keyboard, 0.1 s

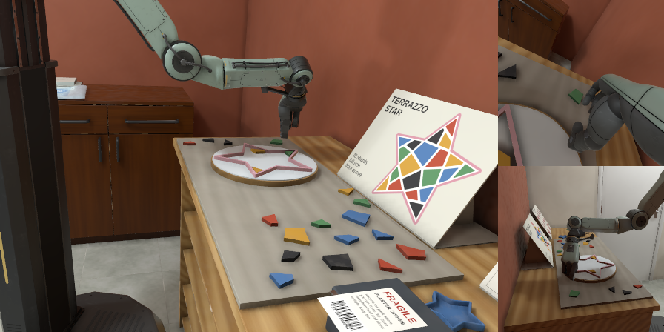R 142 348 1301, 0 100 -1, 6 1 100, 27, tips 22 24 129, 22 88 131, 8 52 89, -13 49 79. Base. Camera 409, 2 34 94, 100 -7 0

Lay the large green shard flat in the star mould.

> a1 f5 w17 e1 x1
